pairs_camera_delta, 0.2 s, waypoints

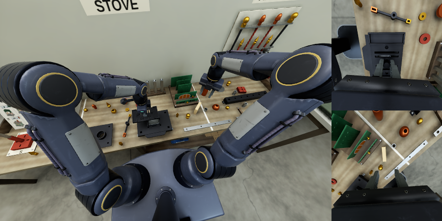R 242 -100 671, 0 53 85, 86 43 -27, 44. L -129 16 687, 0 53 85, -11 -84 53, 17. Base. Camera 755, 0 -53 -85

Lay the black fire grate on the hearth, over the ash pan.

L: position x=+36 y=+11 z=+12 rotation rx=+0.1 ry=+0.3 rz=-0.1 grip=-17 | base forward=+0 left=+0 turn_left=+0.0
